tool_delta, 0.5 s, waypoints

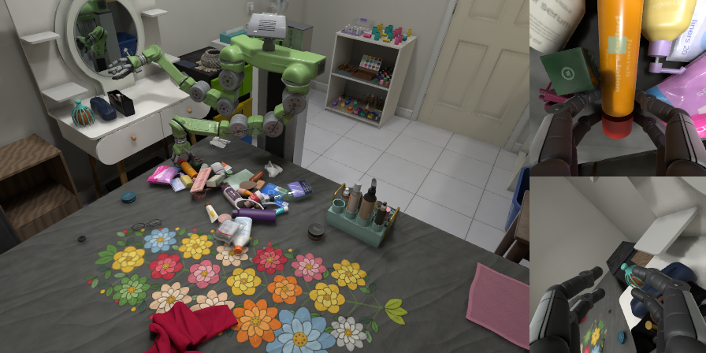R -757 699 1722, -73 17 -67, -37 72 59, 40, tips 18 -28 147, 18 28 146, -18 28 147, -18 -28 147. L -407 1136 1533, 0 100 0, -81 0 -59, 42, tips 18 28 147, 18 -29 147, -18 -30 147, -18 30 147. Base. Camera 1163, 2 62 79, 100 -3 0

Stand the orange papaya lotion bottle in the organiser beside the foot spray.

R500500500500500500501t500500500i500500500m500500500r500500500 L500500485500500500480t500464482i500549473m500549474r500451473
